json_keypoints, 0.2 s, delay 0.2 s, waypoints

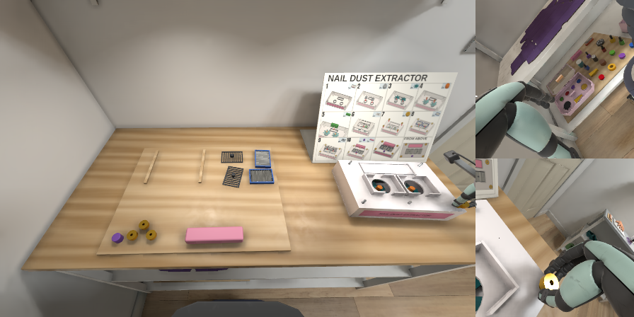R 396 -590 880, 1 1 -100, 12 -99 0, 17, tips 12 25 104, 20 53 105, 5 55 105. L 70 331 469, 0 0 -100, -100 0 0, 81, tips 13 10 103, 18 -89 104, 3 -89 105. Base. Head 0 38. Camera 174 -1 1309, 66 0 -75, 0 -100 0
{"right": {"points": [394.2, -591.1, 1000.2, 393.7, -571.9, 880.3, 398.1, -608.6, 880.1], "thumb": [11.8, 24.6, 104.1], "index": [20.1, 53.5, 105.0], "middle": [4.6, 54.9, 105.0]}, "left": {"points": [70.3, 330.7, 589.1, 19.6, 331.0, 469.3, 120.2, 331.0, 469.0], "thumb": [12.7, 10.3, 103.3], "index": [17.8, -89.0, 104.3], "middle": [3.4, -89.5, 105.3]}, "base": [0.0, 0.0, 0.000], "head": [0.000, 0.662]}

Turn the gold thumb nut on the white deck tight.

{"right": {"points": [396.1, -590.9, 1000.0, 400.9, -580.6, 880.1, 390.8, -600.0, 880.0], "thumb": [13.8, 37.2, 100.3], "index": [19.2, 48.2, 103.7], "middle": [4.5, 48.7, 102.8]}, "left": {"points": [70.2, 331.9, 588.8, 19.7, 331.8, 468.8, 120.3, 331.7, 468.7]}, "base": [0.1, -0.5, -0.001], "head": [-0.012, 0.660]}
